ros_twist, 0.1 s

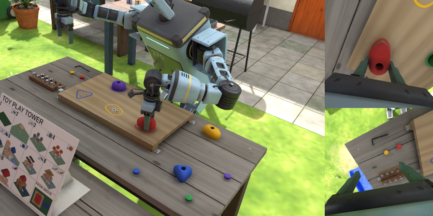R 480 -393 1001, 0 0 -100, 0 100 0, 110. L 499 324 869, 0 0 -100, -87 -49 -1, 52. Base. Camera 1291 1141 1684, -61 -58 -54, -73 68 9

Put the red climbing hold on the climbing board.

right_twist: {linear: {x: 0.000, y: 0.000, z: 0.000}, angular: {x: 0.00, y: 0.00, z: 0.00}}
right_gripper: {position: 0.110}
left_twist: {linear: {x: -0.001, y: 0.000, z: -0.043}, angular: {x: 0.00, y: 0.00, z: 0.00}}
left_gripper: {position: 0.044}
cmd_vel: {linear: {x: 0.000, y: 0.000}, angular: {z: 0.00}}
